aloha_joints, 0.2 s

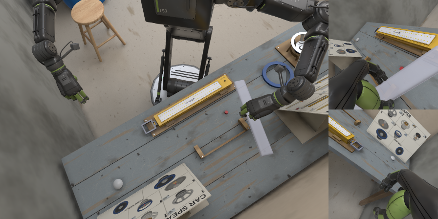R joints 69 77 -73 103 99 -53 -24, 461 -332 156, -1 0 -100, 71 70 0, 42, tips 15 18 124, 23 75 125, 6 75 125, -10 41 66, -21 39 60. L joints -15 76 8 105 106 -64 -60, 362 380 96, 1 -1 -100, -43 90 -1, 42, tips 15 -13 124, 23 -70 125, 6 -70 125, -10 -42 56, -22 -42 51. Torso joints 457. Base. Camera 743 181 951, -34 -17 -93, -25 96 -8
[-0.268, 1.323, 0.133, 1.834, 1.857, -1.117, -1.050, 0.44, 0.015, -0.013, 0.124, 0.023, -0.070, 0.125, 0.006, -0.070, 0.125, -0.010, -0.042, 0.056, -0.022, -0.042, 0.051, 1.198, 1.350, -1.277, 1.804, 1.732, -0.920, -0.426, 0.44, 0.015, 0.018, 0.124, 0.023, 0.075, 0.125, 0.006, 0.075, 0.125, -0.010, 0.041, 0.066, -0.021, 0.039, 0.060, 0.457, 0.000, 0.000, 0.000]

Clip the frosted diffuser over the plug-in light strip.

[0.020, 1.304, -0.110, 1.847, 1.867, -1.209, -1.095, 0.28, 0.016, -0.031, 0.122, 0.022, -0.062, 0.124, 0.006, -0.062, 0.123, -0.010, -0.042, 0.057, -0.021, -0.041, 0.052, 1.197, 1.350, -1.277, 1.804, 1.733, -0.919, -0.427, 0.44, 0.015, 0.018, 0.124, 0.023, 0.075, 0.125, 0.006, 0.075, 0.125, -0.010, 0.041, 0.066, -0.021, 0.039, 0.060, 0.457, 0.000, 0.000, 0.000]
